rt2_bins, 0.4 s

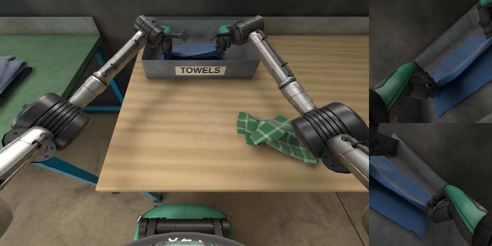R 783 -151 63, 33 3 -94, 93 15 34, 0, tips 17 36 124, 21 51 126, 7 51 126, -13 47 122, -28 49 110. L 775 69 63, 33 -5 -94, -93 12 -34, 2, tips 17 -35 125, 21 -51 126, 6 -52 127, -13 -47 122, -28 -49 109. Base. Head 0 45. Camera 168 0 411, 55 0 -84, 0 -100 0

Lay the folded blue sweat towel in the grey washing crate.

0 118 127 126 126 146 128 255 128 128 128 128 128 128 128 128 128 128 128 128 128 128 128 117 128 125 130 146 127 255 128 128 128 128 128 128 128 128 128 128 128 128 128 128 128 128 128 128 128 128
